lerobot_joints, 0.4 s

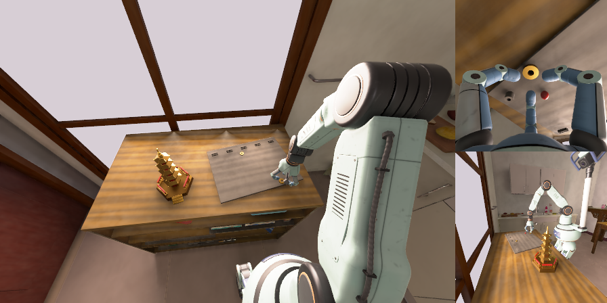R joints 16 34 117 4 24 -50, 409 -121 31, 1 0 -100, 87 50 1, 40, tips 0 -28 132, 24 14 132, -24 13 132. Torso joints 307. Base. Head -6 50. Camera 47 202 715, 64 -7 -77, -11 -99 0
{"j1.pos": 16.1, "j2.pos": 33.6, "j3.pos": 117.4, "j4.pos": 4.2, "j5.pos": 23.6, "j6.pos": -49.6, "grip.pos": 28, "thumb_x.pos": 0.0, "thumb_y.pos": -27.8, "thumb_z.pos": 132.4, "index_x.pos": 24.0, "index_y.pos": 13.9, "index_z.pos": 132.4, "middle_x.pos": -24.3, "middle_y.pos": 13.5, "middle_z.pos": 132.5, "t1.pos": 307.0, "forward.pos": 0.0, "left.pos": 0.0, "turn_left.pos": 0.0, "pan.pos": -6.1, "tilt.pos": 50.0}

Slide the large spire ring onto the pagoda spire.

{"j1.pos": 16.0, "j2.pos": 34.2, "j3.pos": 118.0, "j4.pos": 4.4, "j5.pos": 22.3, "j6.pos": -49.6, "grip.pos": 28, "thumb_x.pos": 0.0, "thumb_y.pos": -28.0, "thumb_z.pos": 132.7, "index_x.pos": 24.6, "index_y.pos": 14.0, "index_z.pos": 132.4, "middle_x.pos": -24.9, "middle_y.pos": 13.9, "middle_z.pos": 132.5, "t1.pos": 306.9, "forward.pos": 0.0, "left.pos": 0.0, "turn_left.pos": 0.0, "pan.pos": -6.1, "tilt.pos": 50.0}
